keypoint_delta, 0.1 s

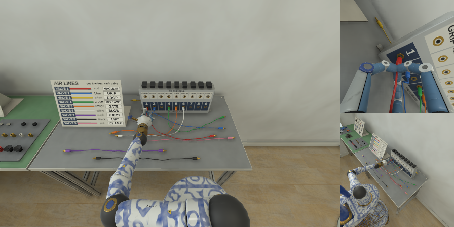R -157 681 628, 0 21 98, 87 -49 11, 0, tips 0 -8 134, 5 3 134, -7 4 134. Base. Head 0 48. Camera 1595, 0 74 67, 100 0 0

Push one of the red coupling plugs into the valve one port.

R500500501475515496525487502t500524477i472484465m529483465 B500500500 E500500
